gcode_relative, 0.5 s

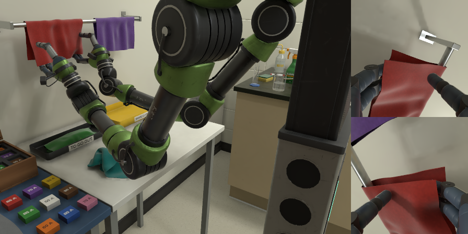R 805 -97 377, 94 0 34, 33 25 -91, 53, tips 0 -36 146, 12 35 146, -12 35 147. L 772 90 363, 94 0 34, -33 26 91, 54, tips 0 36 146, 12 -35 147, -12 -35 147. Base. Camera -184 681 549, 52 -77 -37, -83 -56 2

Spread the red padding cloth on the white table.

T1 G91 G1 X-28.6 Y-0.7 Z5.9 A0.0 B0.0 C0.0 S53.7
T2 G91 G1 X0.0 Y0.0 Z0.0 A0.0 B0.0 C0.0 S54.1
